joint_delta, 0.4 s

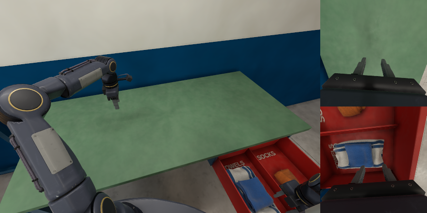R joints 35 22 -21 118 -8 25 18, 261 -473 798, 0 0 -100, -91 -42 0, 51. L joints 31 38 41 72 -44 82 -58, 542 329 983, 0 0 -100, -94 -34 0, 45. Torso joints 484. Base. Camera 53 14 1500, 69 12 -71, 17 -99 0

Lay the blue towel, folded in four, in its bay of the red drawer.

R415348473479441679558509 B500500500
